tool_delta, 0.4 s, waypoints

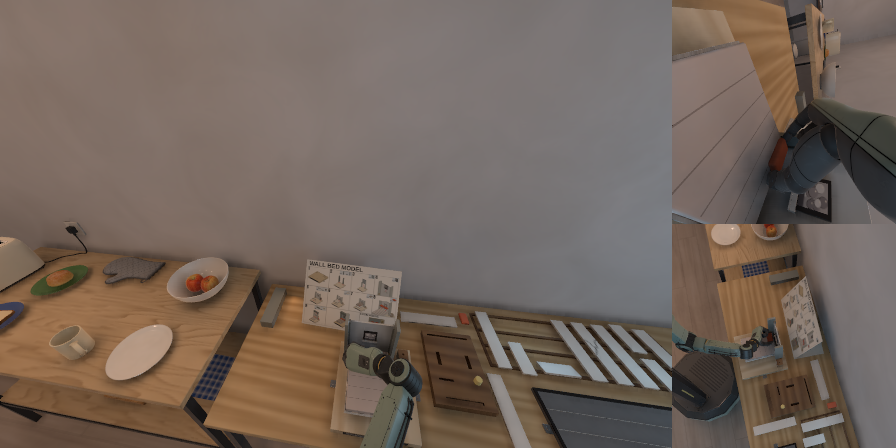R 88 862 433, 11 75 66, -99 2 15, 38, tips 19 17 149, 20 95 150, 8 53 76, -14 51 68. Base. Head -30 33. Camera 957, 0 55 84, 100 0 0

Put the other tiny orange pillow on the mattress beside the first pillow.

R500499492500500500502t500498500i500502500m500499509r500497509 B500500500
